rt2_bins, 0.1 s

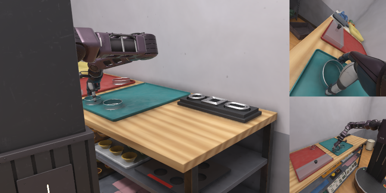R 450 -360 31, 0 0 -100, 99 -13 0, 75, tips 12 -5 104, 20 83 105, 5 83 105, -8 34 56, -18 33 50. Base. Camera -842 104 428, 83 -48 -29, -51 -86 -5

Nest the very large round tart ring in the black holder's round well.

0 128 128 128 128 128 128 68 128 130 128 128 127 128 128 127 128 128 128 128 128 128 127 128 128 128
